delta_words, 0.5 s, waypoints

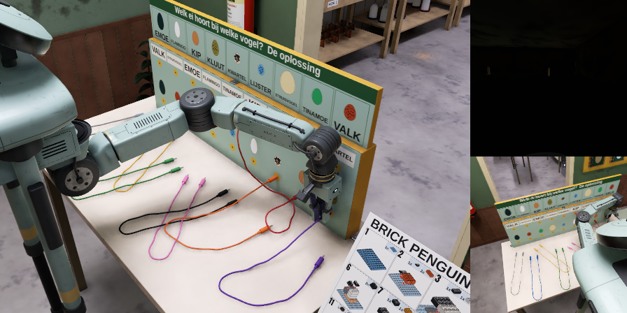R 230 850 934, 12 99 11, 65 0 -76, 12. Base. Camera 922, 0 58 82, 100 0 0

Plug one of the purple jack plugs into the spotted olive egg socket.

R left 1 tipaway 0 close 12 B500500500
